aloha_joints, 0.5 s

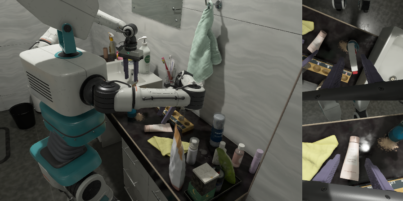R joints 84 42 -97 81 -68 86 -108, 442 -195 85, -35 26 -90, 59 81 0, 71. L joints 130 10 -120 92 -49 72 -104, 430 24 258, 0 0 -100, -20 98 0, 48. Torso joints 380. Base. Camera -342 -742 778, 67 53 -52, 64 -77 3
[2.276, 0.176, -2.094, 1.612, -0.858, 1.257, -1.810, 0.38, 1.467, 0.729, -1.685, 1.408, -1.184, 1.503, -1.881, 0.56, 0.380, 0.000, 0.000, 0.000]

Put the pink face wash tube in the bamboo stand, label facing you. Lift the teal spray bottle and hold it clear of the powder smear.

[2.214, 0.162, -2.145, 1.649, -0.903, 1.162, -1.796, 0.38, 1.404, 0.726, -1.703, 1.441, -1.224, 1.425, -1.866, 0.56, 0.380, 0.000, 0.000, 0.000]
